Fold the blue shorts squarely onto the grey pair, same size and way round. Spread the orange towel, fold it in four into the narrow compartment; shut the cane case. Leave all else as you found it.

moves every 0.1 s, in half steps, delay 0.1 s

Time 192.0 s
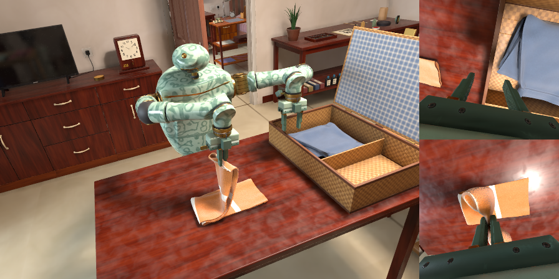C530 R495660474492600496593509536008e431611501 L571661532496599487596508528060e602625604

R477484502503500496500
R499500507500500500500
R519520513499500503500
R529530515498500505500
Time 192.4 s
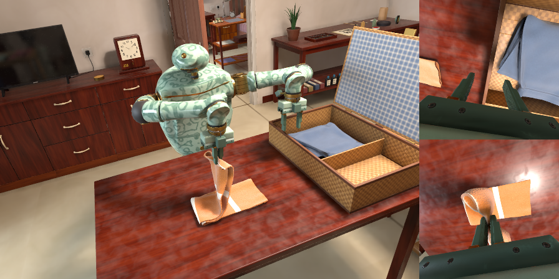C530 R492659475493600497593508536008e427609501 L571661532496599487596508528060e602625604

R531530514498500505500
R528528511498500505500
R525528510496500506500
R524528508495500507500
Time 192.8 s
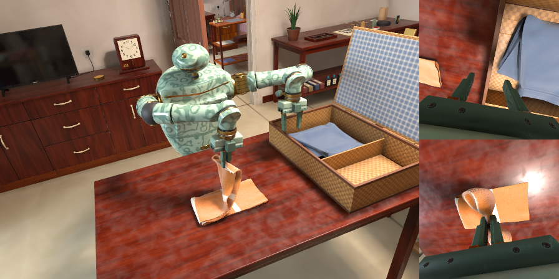C530 R499666477488599496593513536008e435612502 L571661532496599487596508528060e602625604

R523530507495500509500
R521528507497500508500
R522528509497500508500
R520526506495500509500
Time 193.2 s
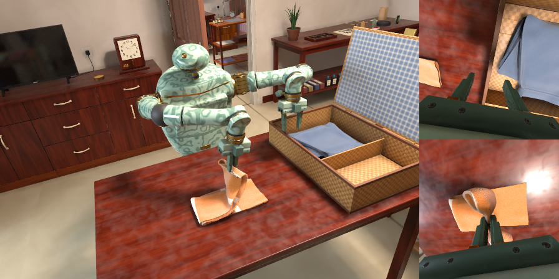C530 R504672479482598494592519535008e443616504 L571661532496599487596508528060e602625604

R517526503495500509500
R516526501495500509500
R516526501495500509500
R517526503495500509500
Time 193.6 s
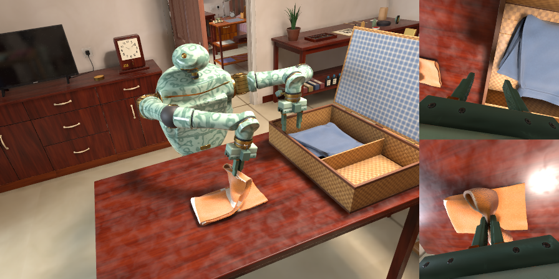C530 R508679480475597491590526535008e451620507 L571661532496599487596508528060e602625604

R517526503495500509500
R513524500495500509500
R510520497495500509500
R508520498495500507500
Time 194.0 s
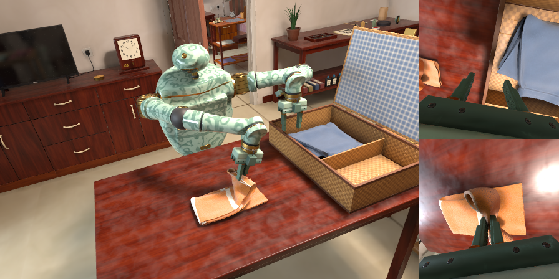C530 R511685480469594489588533534008e459625511 L571661532496599487596508528060e602625604

R509518500495498507500
R505512502
R501502502499500503500
hold
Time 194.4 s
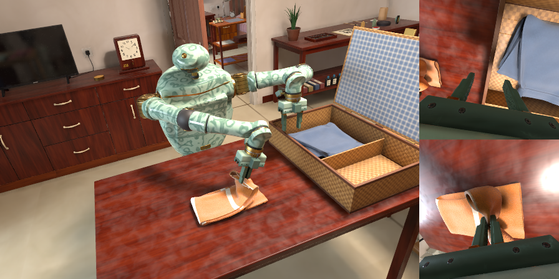C530 R513688480466593486587537534007e465629515 L572661532496599487596508528060e602625604

hold
R488478497502500495500
R474458492504500489500
R469448491506500486500
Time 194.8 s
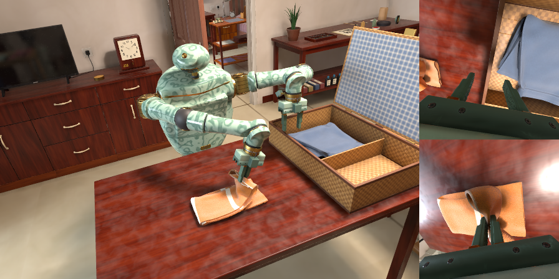C530 R511685479468594487588534534007e463627513 L572662532495599487596508528060e602625604

R471448492506500486500
R471450492507500488500
R468452489506500488500
R465452488504500489500
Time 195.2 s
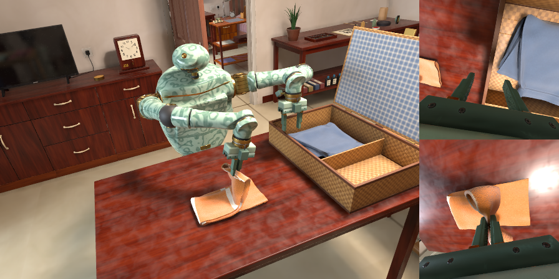C530 R505674477478597491590524535007e450619506 L572661532495599487596508528060e602625604

R466452490505500491500
R468454489506500490500
R467454487506502488500
R462460485505500491500
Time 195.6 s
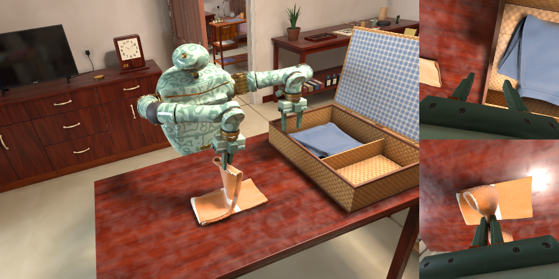C530 R498664473485599494592516536007e439613503 L572661532496599487596508528060e602625604

R456464483503500492500
R456468481503500492500
R455468480505500491500
R453468481505500491500
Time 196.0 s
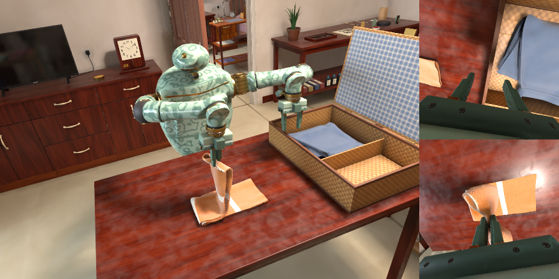C530 R488656469491600496593509536007e428610501 L571661532496599487596508528060e602625604

R454470482505500491500
R454478482503500492500
R454484482501500493500
R456486481502500495500
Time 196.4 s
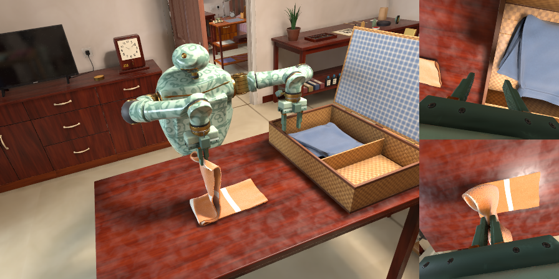C530 R478651465498600499593503536007e417608500 L571661532496599487596508528060e602625604

R456488483504500494500
R456488483504500494500
R454490482504500494500
R456494483502500495500
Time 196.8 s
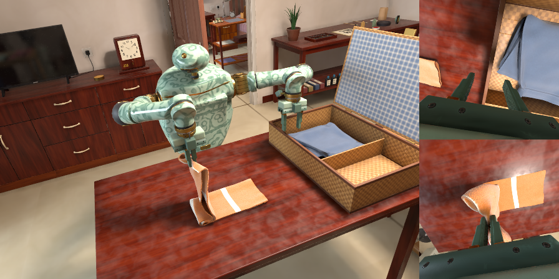C530 R468648460502600501593498536007e408609500 L571661532496599487596508528060e602625604

R457500485
R458502487501500497500
R465504488
R496506502500500500500
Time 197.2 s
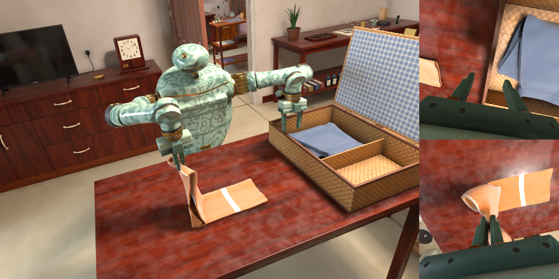C530 R459649457504600502593495536007e401610500 L571661532496599487596508528060e602625604

R530506517497500504500
R546506522498500505500
R546508522498500505500
R544512521498500505500
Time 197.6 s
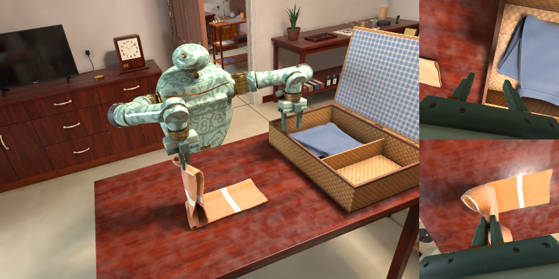C530 R465650460501600501593499536007e404610500 L572661532496599487596508528060e602625604

R542512522496500506500
R544512523496500506500
R544512523496500506500
R542512522497500508500
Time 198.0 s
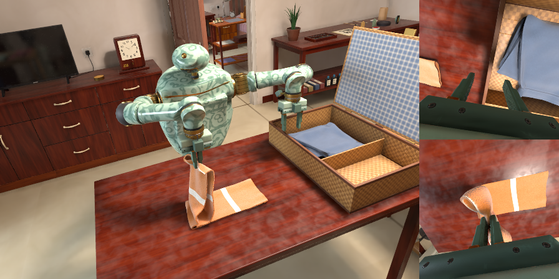C530 R475653465496600498593504536007e412609499 L571661532496599487596508528060e602625604

R541514520497500508500
R541518520497500508500
R538522519497500508500
R537524518495500509500
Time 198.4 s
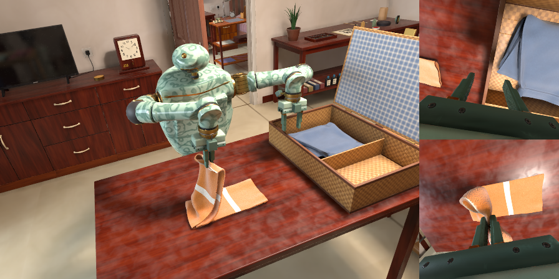C530 R484657469490599497593511536007e422609500 L571661532496599487596508528060e602625604

R537524518495500509500
R538524519495500509500
R538526519495500509500
R540534518495500509500
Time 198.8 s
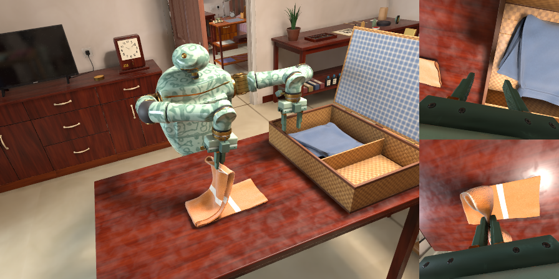C530 R493663473483598494592518535007e432610501 L571661532496599487596508528060e602625604

R541544516494500512500
R543546515495500513500
R543546515494500512500
R539546512494500510500
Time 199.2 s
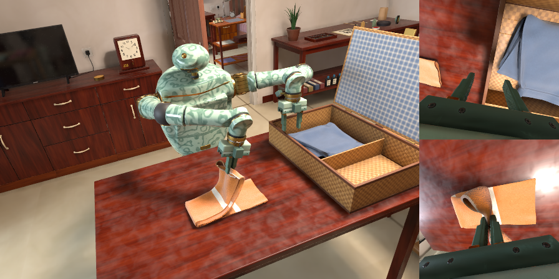C530 R502673477475596491590527535007e445615505 L571661532496599487596508528060e602625604

R536544509495500509500
R535542508495500509500
R534542506495500509500
R525538501495498509500
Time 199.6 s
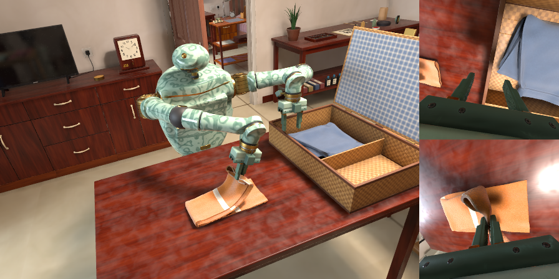C530 R510683479468594488588534534007e459624511 L571661532496599487596508528060e602625604

R514530498495498507500
R505516497
hold
R498498501498500501500
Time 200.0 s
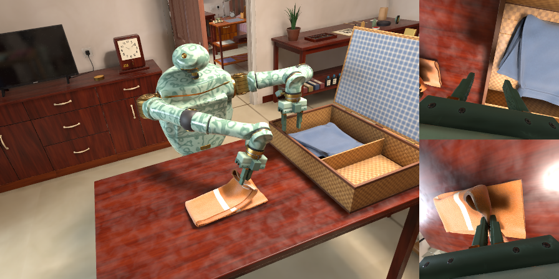C530 R513689478464592486586538533007e467631517 L571661532496599487596508528060e602625604

R498498501
hold
hold
R504504500499500498500
R509508500
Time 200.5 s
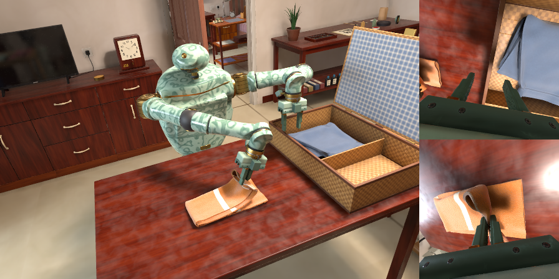C530 R513689478464592486586539533007e467631517 L571661532496599487596508528060e602625604

R512510501498498496500
R512510501500498496500
R512510501500498496500
R512510501497500495500
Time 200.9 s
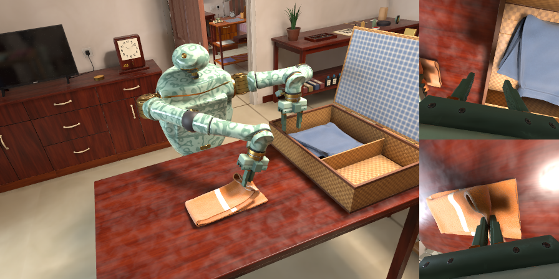C530 R516692478467593486587536534007e469633518 L571661532496599487596508528060e602625604

R512510501499500494500
R511510499500498496500
R507506501
hold
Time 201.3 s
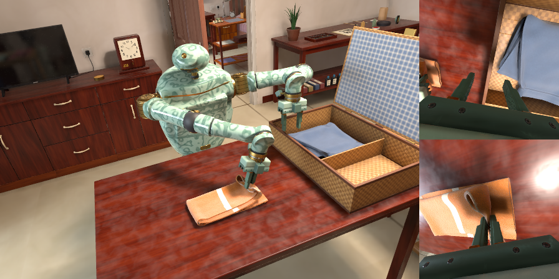C530 R518694478470594485588533534007e470634520 L571661532496599487596508528060e602625604

hold
hold
R500498500501500497509
R505498502506500488500
R511496504507500479525
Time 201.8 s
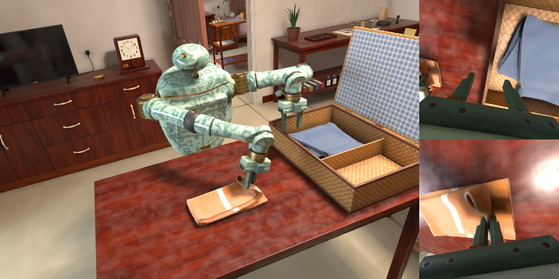C530 R518694478471595485588532534007e470634519 L572661532496599487596508528060e602625604

R514494506508500474500
R518492509507500472512
R521492512508500474500
R523492511509500478508
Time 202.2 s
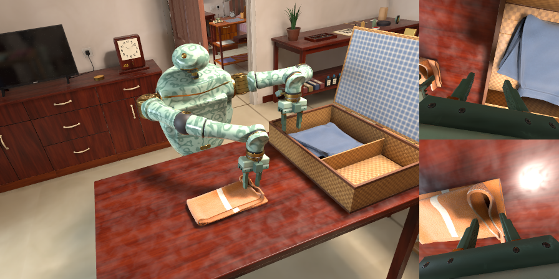C530 R522693479488599490592514536044e460631511 L571661532496599487596508528060e602625604

R526488512506500480500
R526484512504500480506
R521476512501500484500
R518466514499498489504
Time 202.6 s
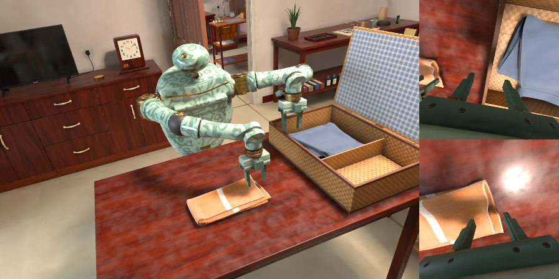C530 R527691482504600494593498536058e456630508 L572661532496599487596508528060e602625604

R508448512497500495500
R495432509496500497504
R471432500
R455444490500500500500
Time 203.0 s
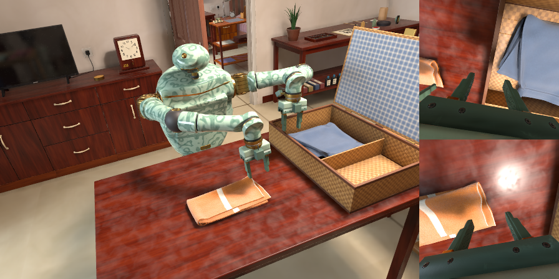C530 R529680484510599493593493536066e453624507 L572661532496599487596508528060e602625604

R467468491
R488490497
hold
hold
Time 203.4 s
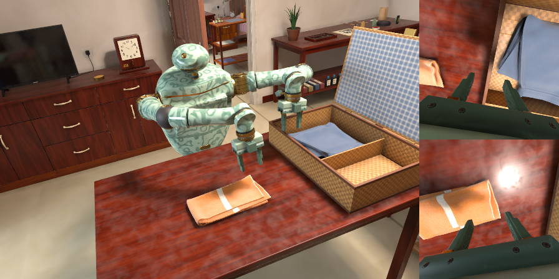C530 R523672482510599492593493536066e447619505 L571661532496599487596508528060e602625604

R471500490499500498500 L483500479497498499503
R446502480499500498503 L469502459497496499506
R434502474499500498500 L460504450
R437502475496500497500 L463504451497498499503
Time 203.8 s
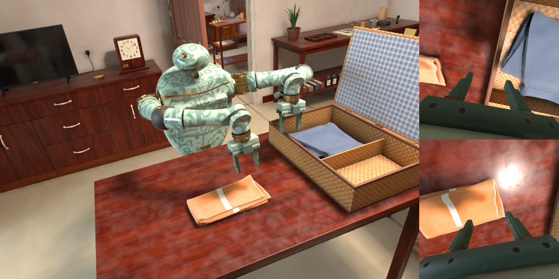C530 R518673480511599492593493536069e440619502 L568662527496599486595508529066e601624599

R438500477 L464504453495496498500
R437500475497500499500 L464504453495496498503
R437502475 L464504453496496500500
R437504475499502498503 L464506453496496500500
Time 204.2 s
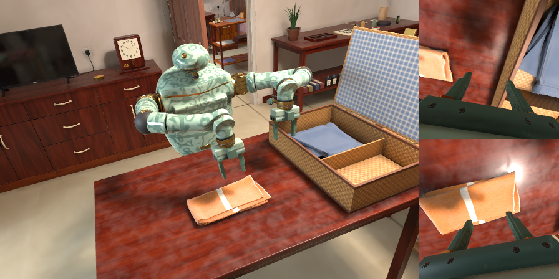C530 R504673474513599489593492536069e426619498 L560663516497599484595508531072e597623587

R443508479498502496500 L460514453
R448510480496500497500 L454522451496498500504
R450512480497500499500 L454524451496498500500
R450514480499500498500 L454526451496498500500
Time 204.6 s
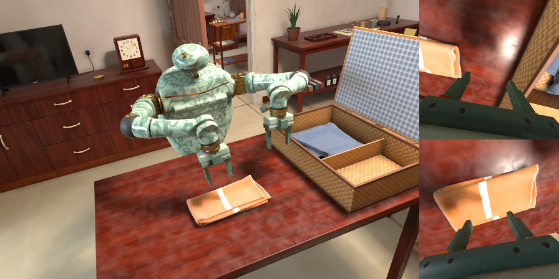C530 R491675468515598487593490536072e412621496 L551666505498598482594508533076e591624576

R451514481498500496500 L452526452494498501500
R451512481496500497503 L452526452494498501504
R452512479 L452526452496496500500
R455514480499500498500 L455528453496496500500
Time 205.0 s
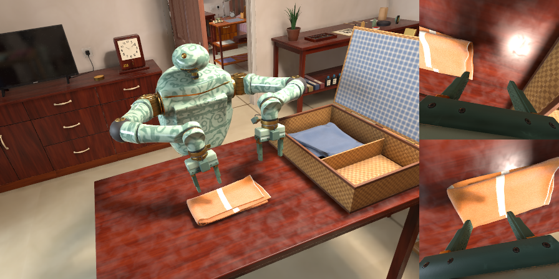C530 R480678464517597486593489536075e402625496 L540673495498598479593510535080e584627565

R462518485 L462530463
R471520490 L470532475
R476520492 L474534479
R476522492 L474534479497500499503
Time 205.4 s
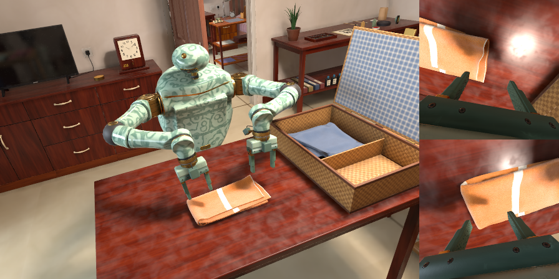C530 R471682460518597485593489536075e395628497 L532680486498598478593510536080e576630557

R474524492 L473534480
R477520493 L475530481
R487512495 L486518489
L495504498
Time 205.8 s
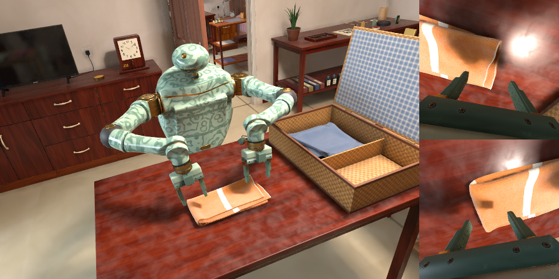C530 R466687458518597485593489536075e391631498 L526687481498597477593510536083e570635553

hold
hold
R499498503
hold
hold
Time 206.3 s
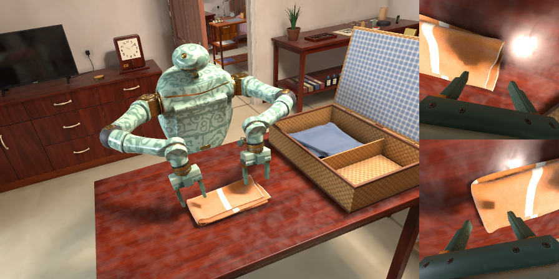C530 R466688458518597485593489536075e390632498 L525688481498597477593510536083e570635552

hold
hold
R500510500499500498497 L495512498500500500497
R500524500499500498493 L491524495
R499530498 L489528496
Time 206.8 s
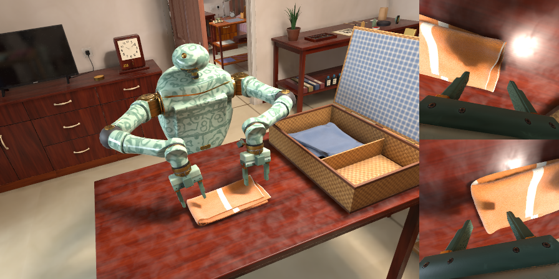C530 R466690458518597485593488536068e390632498 L525690481498597477593510536080e570636552

R499526498 L491526495
R500520500 L495522498
R499516503 L498516501
R500514500 L498514501
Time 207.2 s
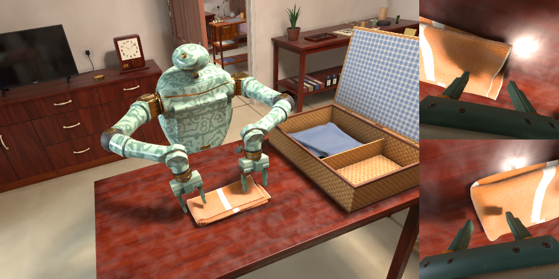C530 R466696457518597485593488536068e390635498 L523696480498597477593510536080e568640551

R500514500 L498514501
R500514500 L498514501
R500512500499500498497 L498514501
R500512500e500500500 L498514501
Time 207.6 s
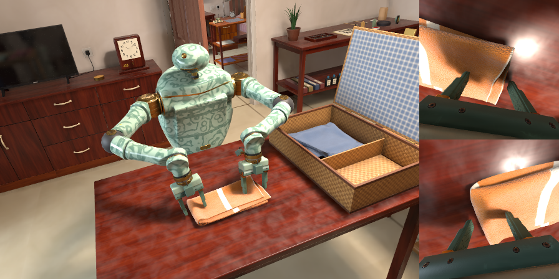C530 R466699457518597485593488536067e390637498 L523699480498597477593510536080e567642551

R498512501500500500500 L498512501
R501508502 L500510500
hold
hold
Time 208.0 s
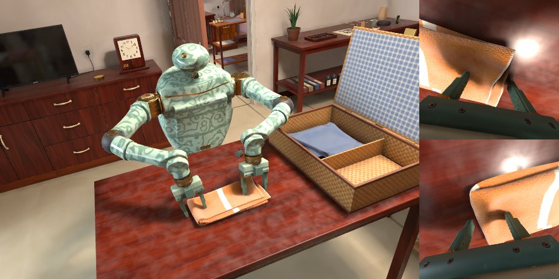C530 R466701457519597485592488536065e391637498 L523700479497597476592511536080e567643551

hold
R498502501503500496500 L500506500499502503500
R498502501503500492500 L500504500498502505500
R500502500 L501504502499500503500
hold
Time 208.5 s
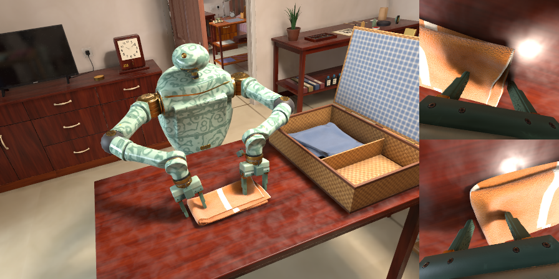C530 R466701457522597486592484536065e389638498 L523700479494597475592514535080e569644552

hold
R500502500501500497496 L496504500501500502493
R503504501503500496490 L493504499499500503485
R505502502503500496500 L492504497499500503500
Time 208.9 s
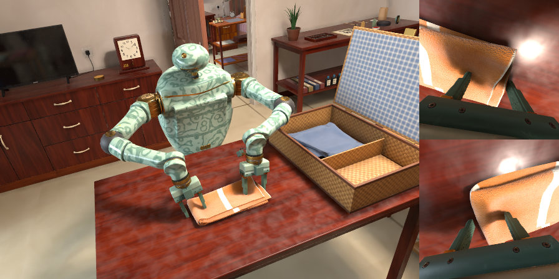C530 R466701457524596487592482536055e389639499 L522700479493597475592516535065e569644552

R506500504501500497493 L492504497499500503490
R508502503502500495500 L489504496500500504500
R508502503502500495492 L492502497498500505491
R508500503502500495500 L489504496498500505500
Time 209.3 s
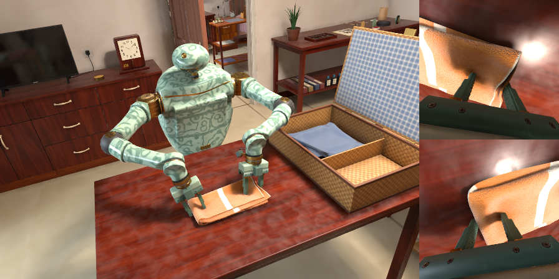C530 R467701458527595488591478535041e388639499 L520700478490596474592519535046e568645552

R508500503503500492493 L492504497498500505490
R508502503503500492500 L489502496497500508500
R508502503503500492493 L490504498495500509492
R509500505 L490504498497500508500
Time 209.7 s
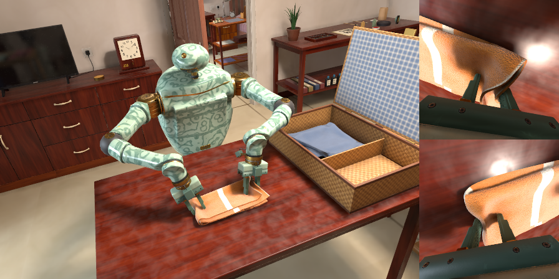C530 R469701459533594490590473535028e388641499 L518700478484595472590525535029e569646553

R506500504501500497492 L490502498498500505492
R508498503 L489502496499500503500
R508500503500500500490 L492502497501500502490
R509498505 L492500497
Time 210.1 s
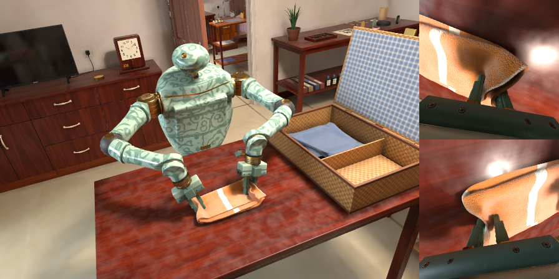C530 R471701459535593491589470534012e388641499 L516700477481594470589529535018e569647553

R506500504501500502494 L492500497
R505500502501500502494
R501500502500500500500 L496502500500500500495
hold
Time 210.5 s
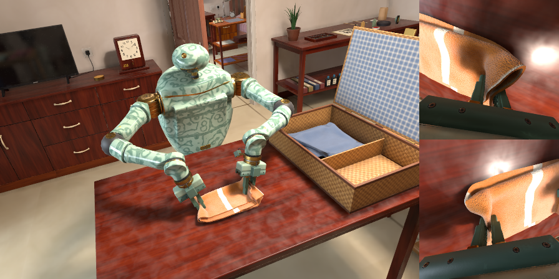C530 R472700460534594491589471534010e389641499 L515699476481594470589529535017e568647552

L498504501
R500500500 L500500500
hold
hold
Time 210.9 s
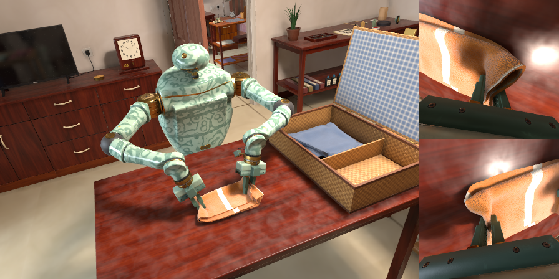C530 R471700460534594491589471534010e389641499 L515699476480593470589530535016e568647552

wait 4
L498502501500500500490
hold
L500502500500500500492
L501504502500500500493
